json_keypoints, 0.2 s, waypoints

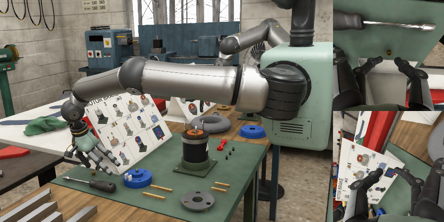R 553 -259 203, 78 -3 -62, -55 -52 -66, 25, tips 0 -22 145, 23 101 131, 0 20 147, -23 100 132. L 712 207 40, 0 -26 -97, 100 0 0, 26, tips 0 23 145, 23 -100 131, 0 -21 146, -23 -102 129. Base. Camera -50 987 543, 47 -84 -28, -88 -48 -5
{"right": {"points": [459.7, -255.4, 277.3, 565.6, -247.4, 217.3, 541.2, -270.5, 187.8], "thumb": [0.0, -21.8, 145.3], "index": [23.0, 100.8, 130.8], "middle": [0.0, 20.5, 147.0], "ring": [-23.0, 100.0, 131.5]}, "left": {"points": [711.8, 238.2, 156.1, 735.2, 207.5, 40.2, 689.5, 207.4, 40.0], "thumb": [0.0, 22.7, 144.7], "index": [23.0, -100.2, 131.3], "middle": [0.0, -20.7, 146.3], "ring": [-23.0, -102.4, 128.8]}, "base": [0.0, 0.0, 0.000]}

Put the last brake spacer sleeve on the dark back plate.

{"right": {"points": [460.3, -255.1, 277.1, 566.2, -247.2, 217.0, 541.8, -270.2, 187.6], "thumb": [0.0, -21.9, 145.3], "index": [23.0, 102.6, 129.1], "ring": [-23.0, 103.3, 128.3]}, "left": {"points": [711.5, 238.7, 137.4, 735.1, 208.1, 21.5, 689.2, 207.9, 21.3], "thumb": [0.0, 22.3, 144.4], "index": [23.0, -103.6, 128.0], "middle": [0.0, -21.6, 146.6]}}
